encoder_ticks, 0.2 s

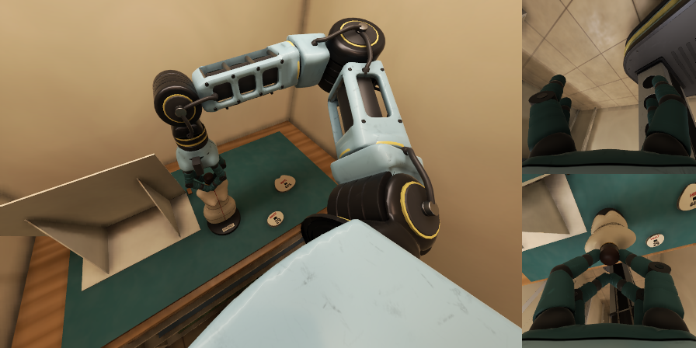R joints 121 49 -110 121 -71 83 8, 389 -153 1121, 0 0 -100, -50 -87 0, 17, tips 19 -16 131, 19 18 131, -19 5 127, -19 -5 127. L joints -7 20 -82 22 -84 21 -62, -78 289 505, -42 -12 -90, 62 -76 -19, 112, tips 19 66 131, 19 -66 131, -19 -66 131, -19 66 131. Torso joints 784. Base. Head -46 50. Camera 106 -54 1479, 44 -46 -77, -72 -70 0
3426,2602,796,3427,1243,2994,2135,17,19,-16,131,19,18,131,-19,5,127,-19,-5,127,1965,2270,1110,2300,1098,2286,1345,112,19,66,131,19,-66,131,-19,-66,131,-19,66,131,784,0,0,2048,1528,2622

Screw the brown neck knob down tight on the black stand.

3428,2601,795,3426,1245,2993,2175,3,19,9,119,19,-19,108,-19,-18,111,-19,19,111,1965,2270,1110,2300,1098,2286,1346,112,19,66,131,19,-66,131,-19,-66,131,-19,66,131,784,0,0,2048,1528,2622
